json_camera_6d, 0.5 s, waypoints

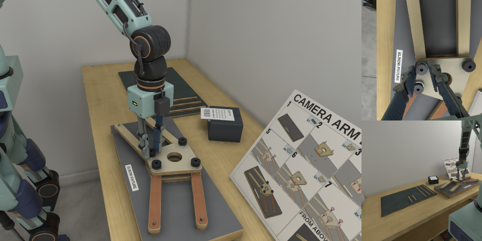R -79 73 706, -5 84 54, 71 -35 62, 30. Base. Camera 541, 5 -84 -53
{"arm": {"position": [-0.079, 0.073, 0.706], "rotation": [-0.706, -0.414, 0.575, 0.706, -0.348, 0.616], "gripper": 0.030}, "base": [0.000, 0.000, 0.000]}

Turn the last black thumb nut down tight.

{"arm": {"position": [-0.079, 0.072, 0.706], "rotation": [-0.958, 0.111, -0.264, -0.282, -0.527, 0.802], "gripper": 0.030}, "base": [0.000, 0.000, 0.000]}
